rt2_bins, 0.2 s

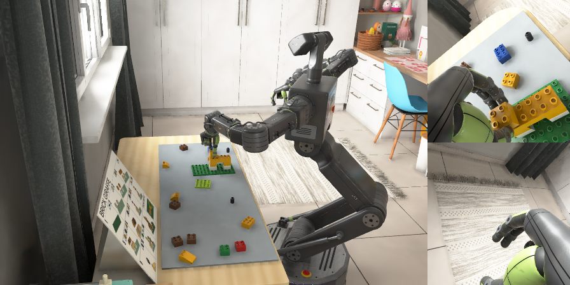R 300 -556 90, 0 2 -100, 97 -24 0, 50, tips 15 14 124, 24 79 125, 6 79 126, -10 40 66, -21 39 60. L 388 253 99, -2 -1 -100, -55 84 1, 26, tips 15 -26 124, 24 -66 125, 7 -67 125, -10 -43 56, -22 -42 51. Base. Camera -280 1856 911, 35 -84 -40, -92 -39 1

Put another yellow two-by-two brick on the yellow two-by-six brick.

0 128 128 128 128 128 128 124 128 128 128 128 128 128 128 128 128 128 128 128 128 128 128 128 128 125 128 127 128 226 128 129 129 128 127 128 128 128 128 128 128 128 128 128 128 128 128 128
